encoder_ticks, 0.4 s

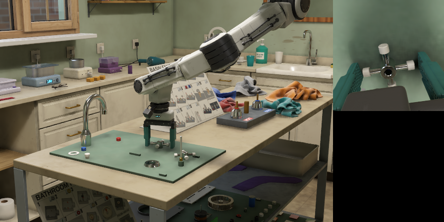R joints -63 70 112 87 -70 -68 59, 757 109 26, 0 0 -100, -100 1 0, 85. Torso joints 585. Base. Camera 272 1689 529, 27 -94 -23, -96 -28 0
1328,2840,3321,3033,1257,1271,2725,85,585,0,0,2048

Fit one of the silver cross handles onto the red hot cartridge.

1328,2841,3321,3033,1256,1271,2725,65,585,0,0,2048
